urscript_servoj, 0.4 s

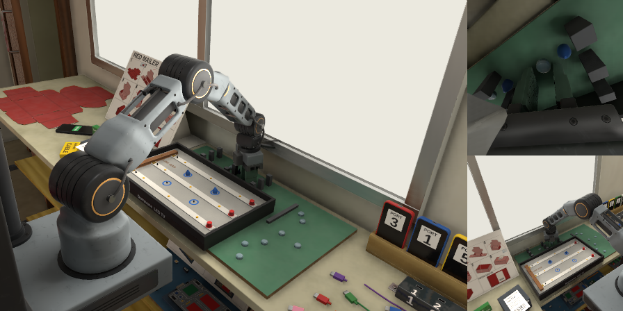R joints -10 53 78 -3 45 33, 615 90 29, 7 -2 -100, -37 -93 0, 24. Torso joints 538. Base. Camera -227 -667 698, 63 62 -47, 72 -69 6
servoj([-0.1724, 0.9310, 1.3539, -0.0473, 0.7928, 0.5846])
rq_move(190)
set_torso([0.538])
set_base([0.000, 0.000, 0.0000])

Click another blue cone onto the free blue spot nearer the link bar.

servoj([-0.1726, 0.9397, 1.3541, -0.0481, 0.7835, 0.5857])
rq_move(255)
set_base([0.000, 0.000, 0.0003])
